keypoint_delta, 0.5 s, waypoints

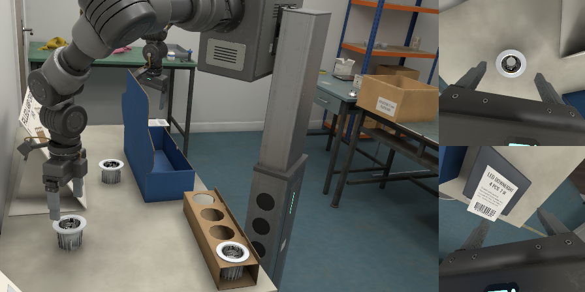R -220 484 1562, -8 98 17, -93 -14 33, 96. L -294 520 831, 1 100 0, 15 0 99, 96. Base. Camera 633, 4 38 92, 99 -11 0

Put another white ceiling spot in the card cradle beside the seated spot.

R500500500 L507547500498500499498499499 B500500500
